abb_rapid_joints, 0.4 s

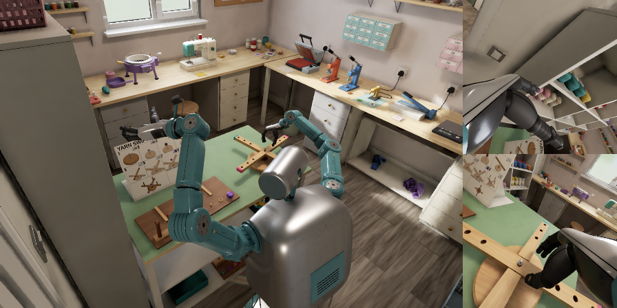R joints 107 53 -74 62 100 -72 -1, 668 -365 146, -12 26 -96, 97 25 -5, 50, tips 15 14 124, 21 79 126, 4 79 125. L joints 24 139 42 90 -97 87 -22, 476 414 630, 100 5 -7, 7 -94 34, 96, tips 15 12 123, 21 -106 124, 4 -106 125. Torso joints 156. Base. Camera -365 627 1120, 65 -46 -60, -55 -83 3
T_ROB_R: MoveAbsJ [107.1,52.9,-73.6,61.7,99.8,-72.4,-1.2], vmax, fine, tool0;
T_ROB_R: g_MoveTo 50.0;
T_ROB_R: Set_thumb [14.9,14.2,124.3];
T_ROB_R: Set_index [20.9,79.2,125.5];
T_ROB_R: Set_middle [4.0,79.2,125.1];
T_ROB_L: MoveAbsJ [24.3,138.8,42.5,90.1,-97.1,86.8,-21.8], vmax, fine, tool0;
T_ROB_L: g_MoveTo 96.0;
T_ROB_L: Set_thumb [15.1,12.0,123.1];
T_ROB_L: Set_index [21.2,-105.6,124.3];
T_ROB_L: Set_middle [4.1,-106.2,125.3];
Set_torso [155.9];
Set_base [0.0,0.0,0.0];

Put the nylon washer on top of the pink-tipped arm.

T_ROB_R: g_MoveTo 64.5;
T_ROB_R: Set_thumb [14.9,-9.4,123.6];
T_ROB_R: Set_index [15.7,103.7,123.9];
T_ROB_R: Set_middle [6.0,43.4,84.5];
